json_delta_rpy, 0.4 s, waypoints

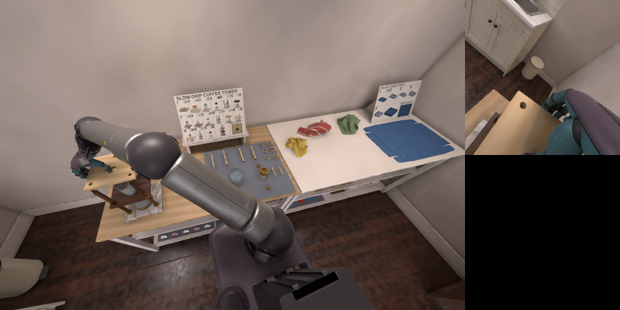R 497 554 362, 2 -1 -100, 3 100 -1, 70, tips 15 5 125, 21 90 125, 5 90 125, -12 91 122, -28 87 109. Base. Camera 13 134 919, 57 -19 -80, -32 -95 0

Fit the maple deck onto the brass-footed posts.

{"arm": {"position": {"x": -3.3, "y": 21.4, "z": -10.5}, "rotation": {"roll": 0.4, "pitch": -0.1, "yaw": 0.5}, "grip": 0.57, "thumb": {"thumb_x": 0.3, "thumb_y": 23.0, "thumb_z": -2.0}, "index": {"index_x": -0.3, "index_y": -11.8, "index_z": 0.0}, "middle": {"middle_x": -0.5, "middle_y": -6.3, "middle_z": -0.8}, "ring": {"ring_x": -0.3, "ring_y": -4.3, "ring_z": 0.1}, "little": {"little_x": 0.1, "little_y": -0.1, "little_z": 0.0}}, "base": {"forward": -0.1, "left": 0.2, "turn_left": 0.0}}
